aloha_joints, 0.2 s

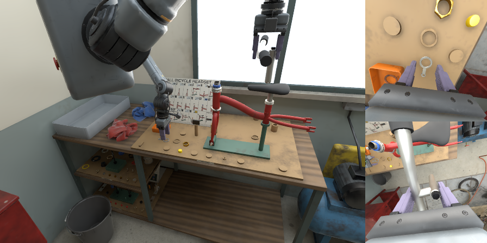R joints 137 30 -131 96 -73 38 -74, 514 -240 539, 0 0 -100, 64 -77 0, 61. L joints 68 37 -125 104 -46 -28 -78, 301 202 51, 0 0 -100, -77 -64 0, 50. Torso joints 521. Base. Camera -79 -694 698, 42 75 -50, 85 -52 -6
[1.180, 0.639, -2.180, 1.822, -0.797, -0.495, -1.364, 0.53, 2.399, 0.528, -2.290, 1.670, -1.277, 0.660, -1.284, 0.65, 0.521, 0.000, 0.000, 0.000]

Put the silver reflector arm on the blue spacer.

[1.181, 0.640, -2.181, 1.824, -0.796, -0.496, -1.364, 0.53, 2.401, 0.527, -2.290, 1.668, -1.279, 0.663, -1.287, 0.54, 0.522, 0.000, 0.000, 0.000]
